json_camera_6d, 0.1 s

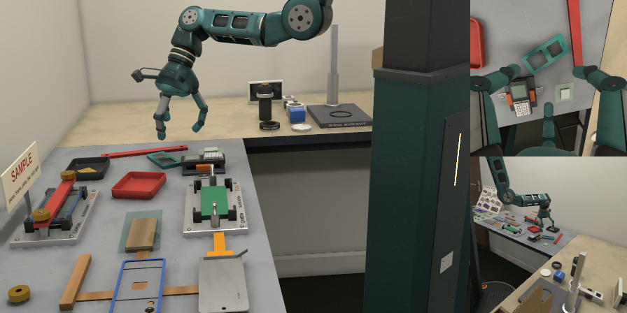R -143 -76 1287, -9 85 52, 48 -42 77, 86, tips 0 -56 153, 44 25 153, -41 24 153. Base. Camera 441, -4 -94 -33
{"arm": {"position": [-0.143, -0.076, 1.287], "rotation": [-0.873, -0.314, 0.373, 0.480, -0.419, 0.771], "gripper": 0.086, "thumb": [0.000, -0.056, 0.153], "index": [0.044, 0.025, 0.153], "middle": [-0.041, 0.024, 0.153]}, "base": [0.000, 0.000, 0.000]}

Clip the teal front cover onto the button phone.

{"arm": {"position": [-0.168, -0.073, 1.302], "rotation": [-0.862, -0.371, 0.345, 0.492, -0.448, 0.747], "gripper": 0.075, "thumb": [0.000, -0.048, 0.153], "index": [0.040, 0.023, 0.153], "middle": [-0.037, 0.021, 0.153]}, "base": [0.000, 0.000, 0.000]}
